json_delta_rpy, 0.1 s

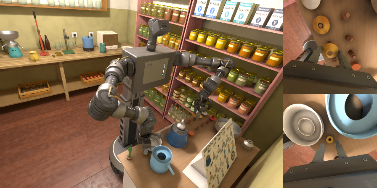R 425 -266 914, 4 9 -99, 90 -43 0, 35. L 396 285 929, 0 0 -100, 85 -53 0, 53. Base. Camera 817 -680 1685, -64 54 -55, 59 80 11

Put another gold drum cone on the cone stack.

{"left": {"position": {"x": 4.0, "y": -16.8, "z": 17.4}, "grip": 0.46}}
